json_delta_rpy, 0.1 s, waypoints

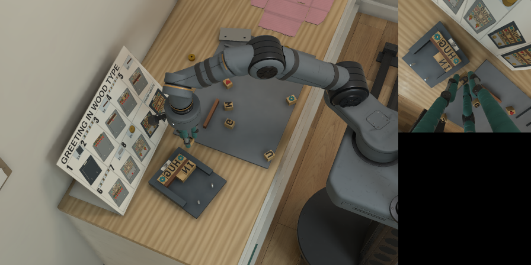R 589 150 99, -1 0 -100, 99 -13 -1, 27. Base. Camera 142 825 1644, 24 -40 -88, -91 -41 -6

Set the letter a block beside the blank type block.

{"arm": {"position": {"x": -29.1, "y": 121.7, "z": -26.2}, "rotation": {"roll": 0.2, "pitch": -0.3, "yaw": -5.8}, "grip": 0.16}, "base": {"forward": 0.0, "left": -0.4, "turn_left": 0.0}}
